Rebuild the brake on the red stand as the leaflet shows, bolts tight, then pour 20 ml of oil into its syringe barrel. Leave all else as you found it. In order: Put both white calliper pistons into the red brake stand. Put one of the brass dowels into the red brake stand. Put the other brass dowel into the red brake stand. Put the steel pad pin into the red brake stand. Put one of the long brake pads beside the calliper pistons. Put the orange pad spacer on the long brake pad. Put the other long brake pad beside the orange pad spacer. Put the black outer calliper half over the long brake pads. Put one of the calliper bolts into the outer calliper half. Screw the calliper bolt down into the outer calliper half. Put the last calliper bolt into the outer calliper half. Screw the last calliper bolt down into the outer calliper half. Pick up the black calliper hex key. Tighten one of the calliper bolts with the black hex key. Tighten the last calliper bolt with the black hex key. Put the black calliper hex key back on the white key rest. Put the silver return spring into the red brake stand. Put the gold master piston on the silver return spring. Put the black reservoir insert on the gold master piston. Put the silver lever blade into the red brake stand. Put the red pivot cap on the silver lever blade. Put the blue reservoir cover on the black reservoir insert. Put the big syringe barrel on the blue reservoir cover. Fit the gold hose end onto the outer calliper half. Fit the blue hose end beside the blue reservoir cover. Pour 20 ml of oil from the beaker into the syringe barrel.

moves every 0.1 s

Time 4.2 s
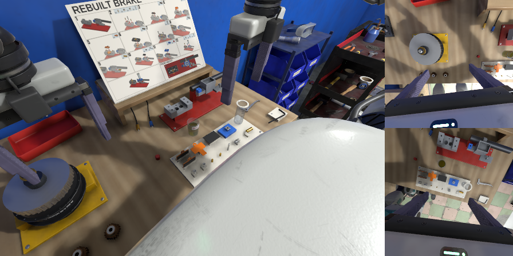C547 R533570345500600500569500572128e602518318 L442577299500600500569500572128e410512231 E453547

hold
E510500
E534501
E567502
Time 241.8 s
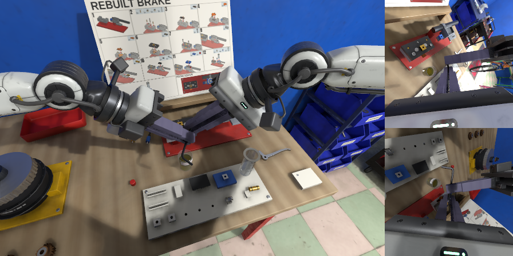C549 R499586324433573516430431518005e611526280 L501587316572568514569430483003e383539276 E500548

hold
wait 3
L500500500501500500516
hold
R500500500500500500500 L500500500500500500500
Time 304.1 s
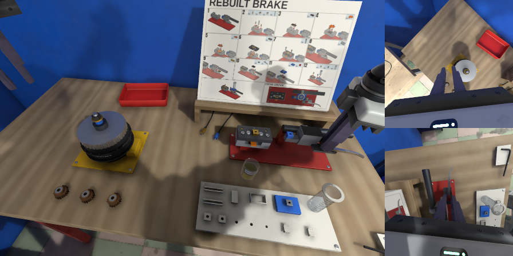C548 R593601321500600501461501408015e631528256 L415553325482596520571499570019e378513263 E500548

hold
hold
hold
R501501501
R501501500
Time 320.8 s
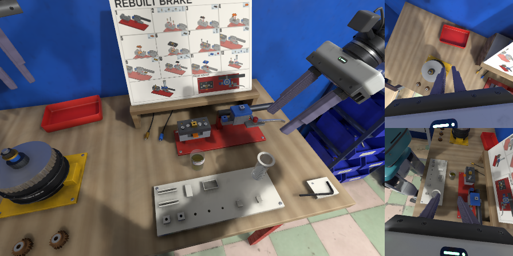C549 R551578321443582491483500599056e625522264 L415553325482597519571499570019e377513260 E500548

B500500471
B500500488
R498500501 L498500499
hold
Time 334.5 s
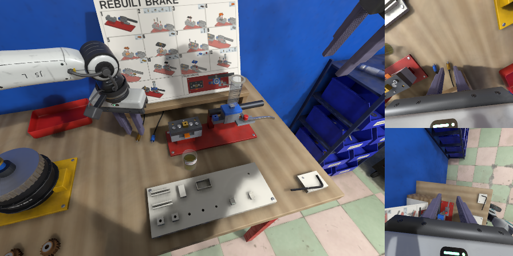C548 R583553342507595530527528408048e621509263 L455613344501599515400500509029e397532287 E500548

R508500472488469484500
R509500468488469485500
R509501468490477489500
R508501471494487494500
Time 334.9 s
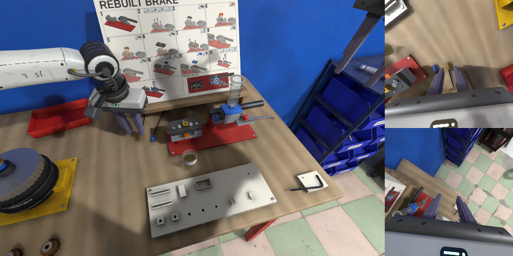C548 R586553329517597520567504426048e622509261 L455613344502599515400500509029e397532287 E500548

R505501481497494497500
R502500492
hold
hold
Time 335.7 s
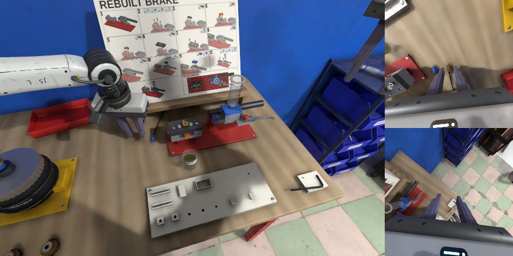C549 R588554324519597518571500429048e624510258 L455617344501599516400500505029e397534287 E500548

L500512500
L500509500
hold
L500501500
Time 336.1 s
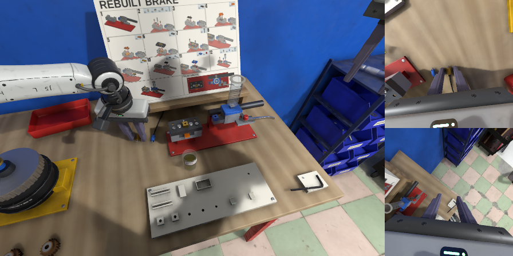C549 R588554324518597518571500429048e624510258 L455621344501599516400500505029e397536288 E500548

hold
hold
L500500500500500500470
hold
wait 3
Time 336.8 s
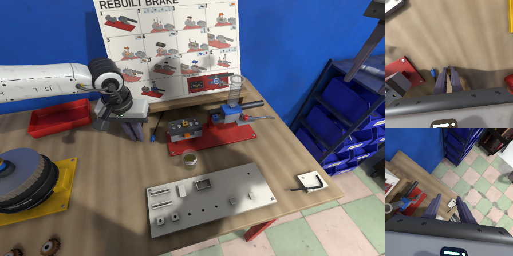C549 R588554324518597518571500429048e624510258 L455621344501599516400500505011e397536288 E500548

hold
L499498500
L499495500
L499490496500501500500
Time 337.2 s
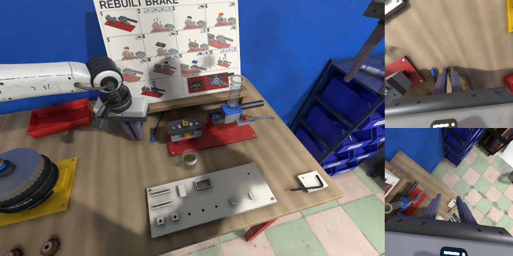C549 R588554324518597518571500429048e624510258 L455619343501599516400500505011e397535287 E500548

L499487488500502500500
L497488476500504500500
L495492464499507500500
L495499464499507500500
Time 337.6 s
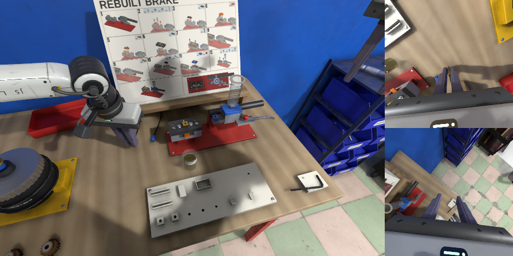C548 R588554324518597518571500429048e624510258 L454615332502599516401500513011e391533283 E500548

L496506474499505500500
L498508486499503500500
L499505495
L500501499
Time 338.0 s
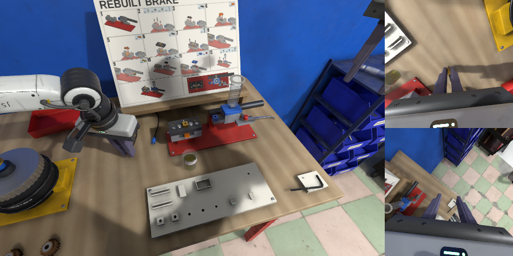C549 R588554324518597518571500429048e624510258 L453617326503599516401500516011e387534279 E500548

L500500500
hold
L500502500
L500504500
L500507500
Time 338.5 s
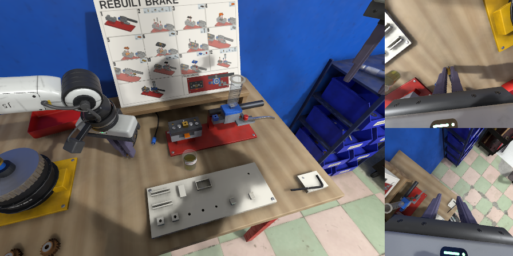C549 R588554324518597518571500429048e624510258 L453618326503599515401500516011e387534280 E500548

L500509500
L500507500
L500503500
hold
hold
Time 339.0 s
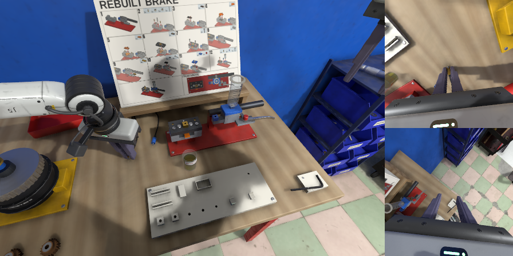C548 R588554324518597518571500429048e624510258 L453621326503599516401500516011e387536280 E500548

L500500500500500500519
hold
hold
hold
hold
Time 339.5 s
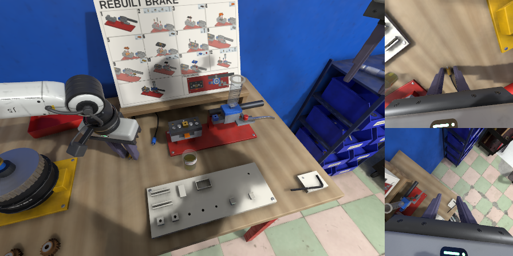C549 R588554324518597518571500429048e624510258 L453621326503599516401500516030e387535280 E500548

hold
L500495500
L500486500
L500481504497500501500e504487503
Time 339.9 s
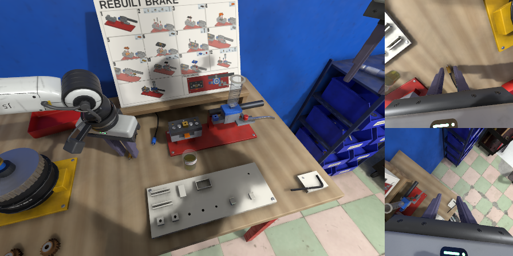C549 R588554324518597518571500429048e624510258 L453618326503599516401500516030e387534279 E500548

Re499497499 L501484510493500502500
L503490514490500502500
L503496515490500501500
L502500512493500501500
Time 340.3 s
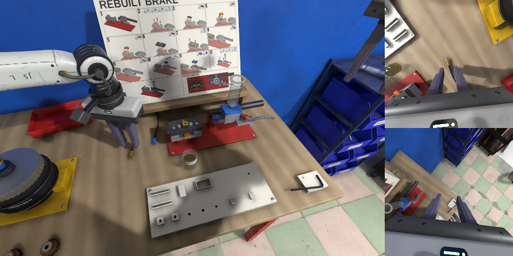C549 R588553324518597518571500429048e624509258 L454613332500600501401500516030e394531285 E500548

hold
R500500500
hold
L500500500500500500500
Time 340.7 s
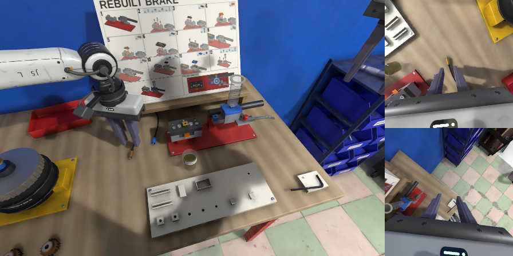C548 R588553324518597518571500429048e624509258 L454613333500600500401500516030e396531287 E500548

hold
hold
L498506500500494500500
L497512500500490500500
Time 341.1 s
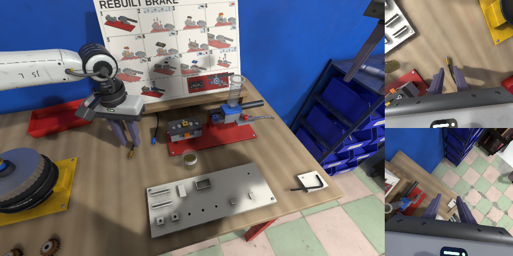C548 R588553324518597518571500429048e624509258 L453615333500600500401500511030e396532287 E500548

L498514500500492500500
L499513500
L500511500
L500509500
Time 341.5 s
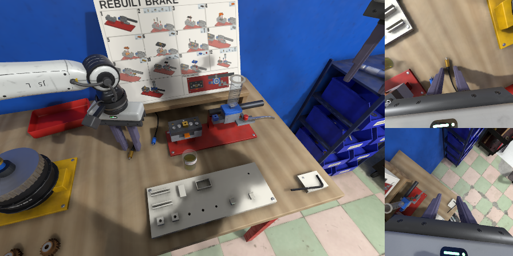C548 R588553324518597518571500429048e624509258 L453620333500600500400500506030e396534287 E500548

L500505500
hold
hold
L500500500500500500470
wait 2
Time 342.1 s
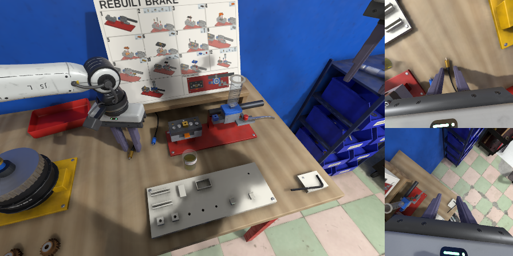C549 R588553324518597518571500429048e624509258 L453621333500600500400500506030e396535287 E500548

hold
hold
hold
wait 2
L500485500
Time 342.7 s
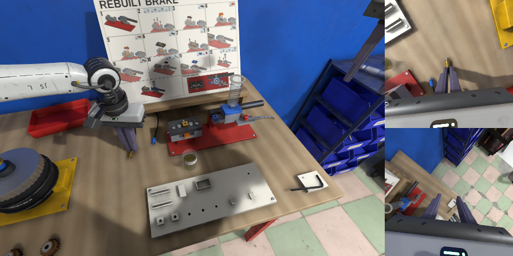C549 R588553324518597518571500429048e624509258 L453621333500600500400500506006e396535287 E500548

L500471500500501499500
L500464500502503496500
L500463500504505493500
L500460499509510486500
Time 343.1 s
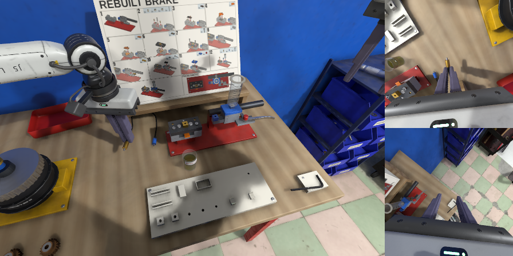C549 R588553324518597518571500429048e624509258 L453607333506600503401505510006e392530283 E500548

L500458499515516479500
L499458498520519476500
L499458498522519476500
L500458499524518477500
